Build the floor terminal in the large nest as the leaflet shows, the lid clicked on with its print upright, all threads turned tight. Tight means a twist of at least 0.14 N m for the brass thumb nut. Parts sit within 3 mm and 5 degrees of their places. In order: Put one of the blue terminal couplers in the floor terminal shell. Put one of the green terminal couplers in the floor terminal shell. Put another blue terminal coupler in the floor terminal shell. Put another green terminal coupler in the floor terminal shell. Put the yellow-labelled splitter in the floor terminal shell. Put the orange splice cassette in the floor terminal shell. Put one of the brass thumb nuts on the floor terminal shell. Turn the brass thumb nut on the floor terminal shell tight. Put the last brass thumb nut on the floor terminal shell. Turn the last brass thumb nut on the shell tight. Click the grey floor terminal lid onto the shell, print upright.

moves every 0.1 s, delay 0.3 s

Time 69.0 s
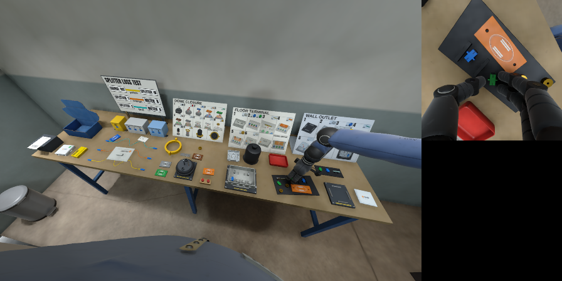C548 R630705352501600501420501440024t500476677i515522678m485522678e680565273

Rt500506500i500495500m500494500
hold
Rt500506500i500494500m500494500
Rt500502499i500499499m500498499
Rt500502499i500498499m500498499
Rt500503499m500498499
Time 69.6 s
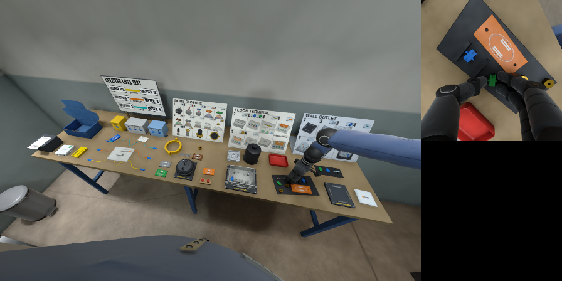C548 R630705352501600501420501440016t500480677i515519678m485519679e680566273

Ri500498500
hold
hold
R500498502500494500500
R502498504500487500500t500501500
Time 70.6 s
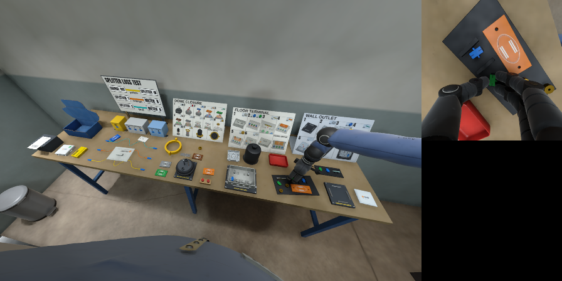C548 R631705353501600501430501428010t500484676i515516678m485516678e680564274

R502499505500485500500
R500499503500490500500
hold
hold
Rt500501500
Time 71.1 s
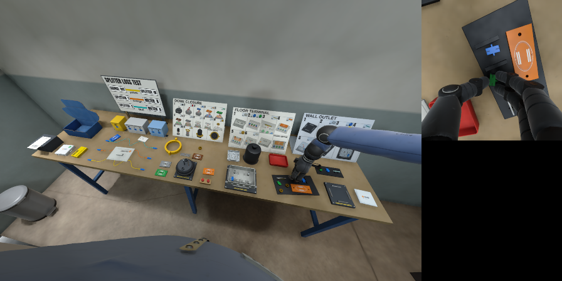C548 R632705356500600501455501411010t500484676i515516678m485516678e679562277

Rt500501500i500499500m500499500
Rt500499500i500501500m500501500
Rt500498500i500503500m500503500
Rt500496500i500504500m500504500
Rt500495500i500505500m500505500
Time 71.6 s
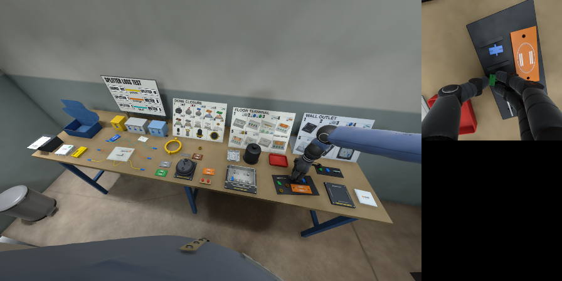C548 R632705357500600501458501409010t500484676i515517678m485516678e678562277

Rt500494500i500504500m500505500
hold
hold
hold
Rt500500501
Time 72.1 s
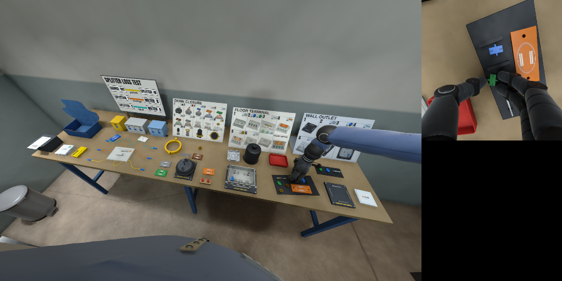C548 R632705356500600501458501409022t500477676i515522678m485522678e678562277

hold
hold
R500502501496502501500
R500504501493503503500
R499503501495502503500
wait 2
R499501500500500499500t500505499i500496500m500496500
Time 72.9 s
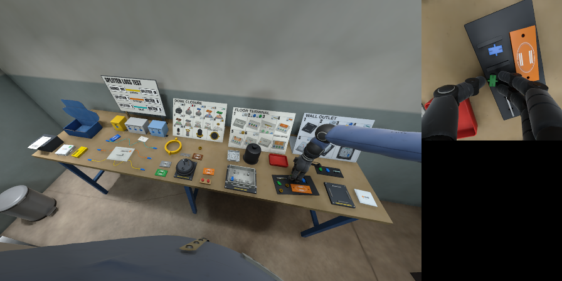C548 R633706357498600496456495411024t500476677i515523678m485523678e677563280

Rt500506499
Rt500505500i500496500m500496500
Rt500504500i500495500m500495500
Ri500495500
Ri500494500m500495500
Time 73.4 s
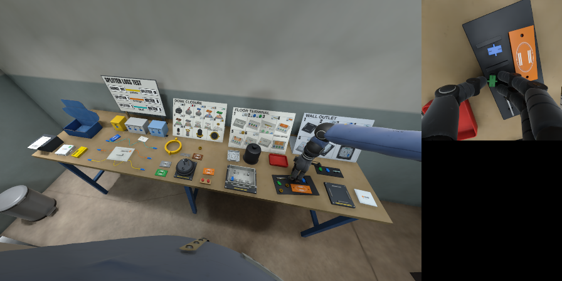C548 R633706357497600493455492411020t500479676i515521678m485522678e676563281

Ri500498499m500499499
Rt500502499i500497499m500497499
hold
Ri500496499
hold
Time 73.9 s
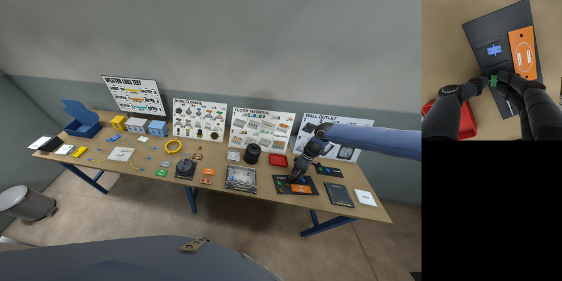C548 R633706357497600493455492411015t500483676i515520679m485521679e676563281

hold
R500499500
R500497500
R499494500
R498489500
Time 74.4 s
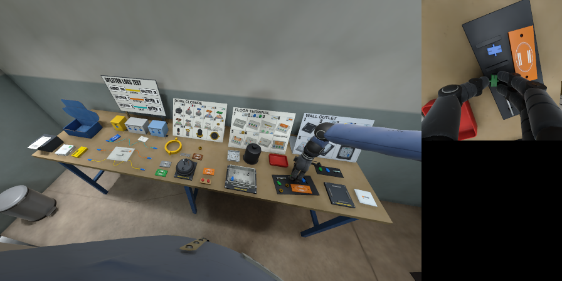C548 R633706357497600493455492411015t500484676i515521678m485521678e676563281

R497482499501496499500
R495477498501491499500e501485499
R488474498501486499500
R480473498502483500500
R473478496502481500500
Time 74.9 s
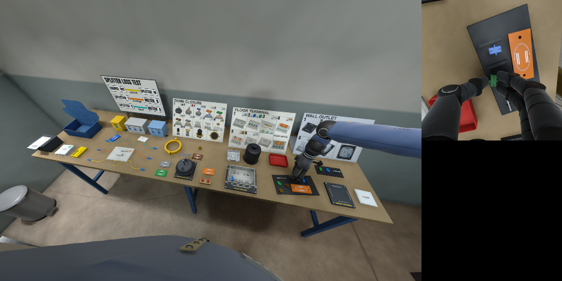C548 R632701357498600494459494409014t500483676i515519678m485520678e677560279

R469482496502481500500
R466488496501481500500
R465491496501481500500e493494513
R464494496502481500500e491496514
R464496496502481500500e492498513
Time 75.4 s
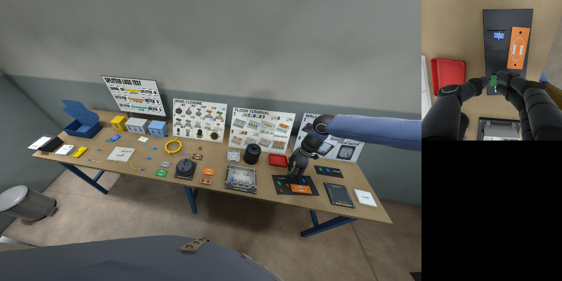C548 R620690356500600498490498400014t500483676i515519678m485520678e677553281

R464498494502481501500e491501513
R465496496502481501500
R464499495502481501500
R463499496502481502500
R464499496502481502500
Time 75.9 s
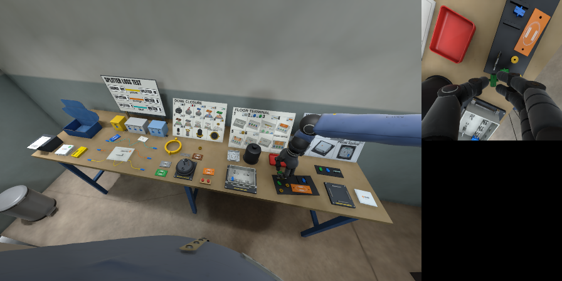C548 R602688354500600502526502403014t500483676i515519678m485520678e672550288

R464499495502481501500e488499516
R464499495502481501500e487500516
R464498496501481502500e488502515
R465499496501481502500e487504515
R464497497502481502500
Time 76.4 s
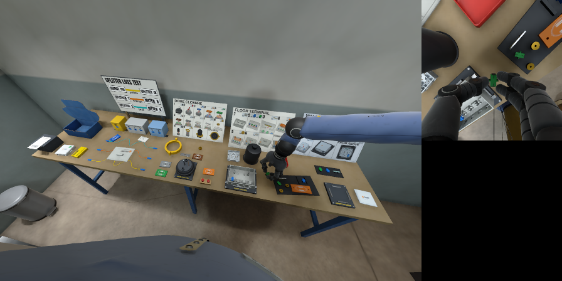C548 R582688352497600505558506419014t500483676i515519678m485520678e665550297

R464502494501481502500
R464499496501481503500
R464502496501481503500
R464504496501481502500
R465506496501481502500e482506518
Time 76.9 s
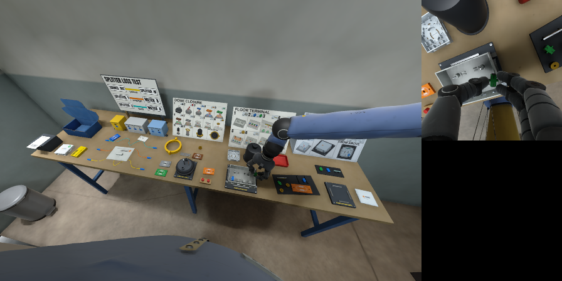C548 R564687350492600505583509445014t500483676i515519678m485520678e658549307

R467509496501482503500e482507517
R475512497500487502500
R484515497500493501500
R492508499
R497502499
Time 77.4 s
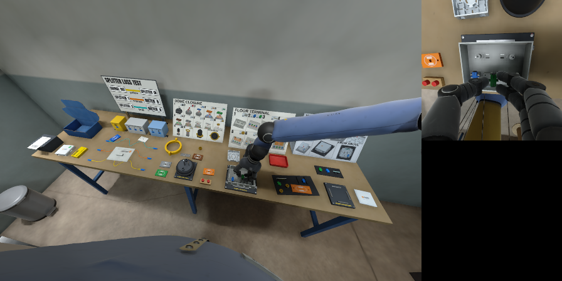C548 R546692348487599503596514476014t500483676i515519678m485520678e648553316

hold
hold
hold
hold
hold
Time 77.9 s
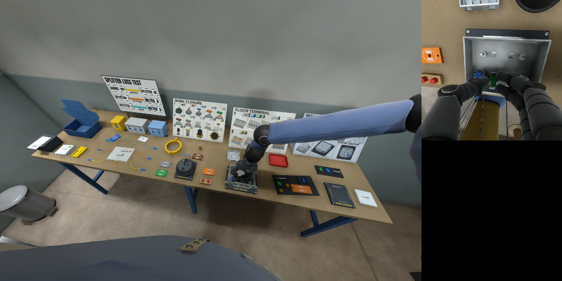C548 R543695348486599503597514479014t500483676i515519678m485520678e645557319

hold
R499504498501501505500
R499509498501502510500
R500510498501502508500
R500506499
hold
R498500500
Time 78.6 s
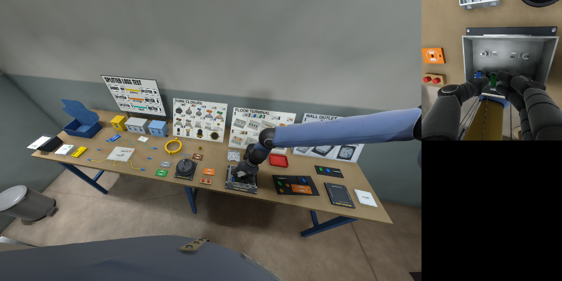C548 R544698347478598504595522478014t500483676i515519678m485520678e650560314

hold
hold
hold
hold
hold
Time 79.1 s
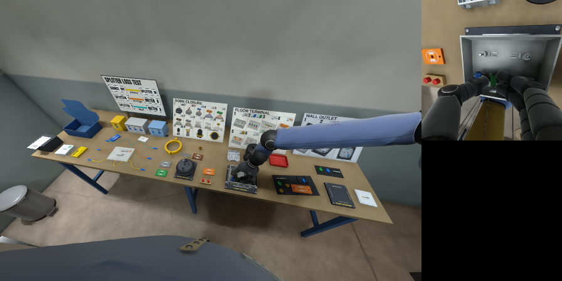C548 R543699348477597505595523478014t500483676i515519678m485520678e652563312

R499500499
hold
hold
hold
Ri500499500
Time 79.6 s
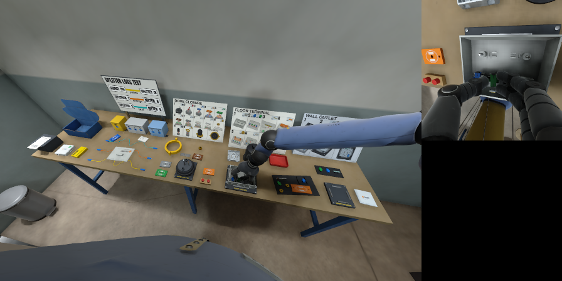C548 R543700348477597505595524478014t500483676i515519678m485520678e652563312

R498499500
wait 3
Rt500501500i500499500m500499500
Rt500499500i500499500m500499500
Rt500498500i500502500m500502500
Rt500497500i500503500m500503500
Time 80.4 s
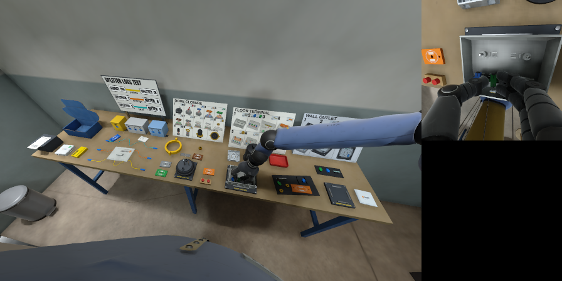C548 R543700348477597505595523478014t500483676i515519678m485519678e652563312

hold
Rm500501500
Ri500502500m500499500
Rt500498500i500503500
hold
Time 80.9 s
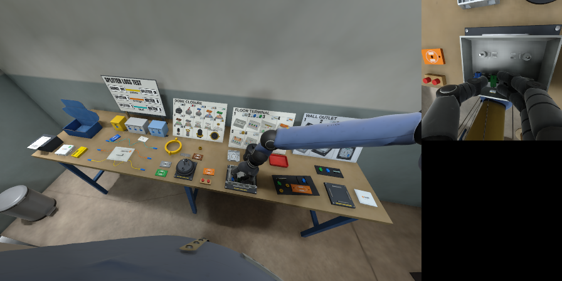C548 R543700348477597505595524478018t500481676i515520678m485522678e652563312

hold
Rt500497501i500503501
hold
R500497498500499496500
R504492497498498489500i500503501
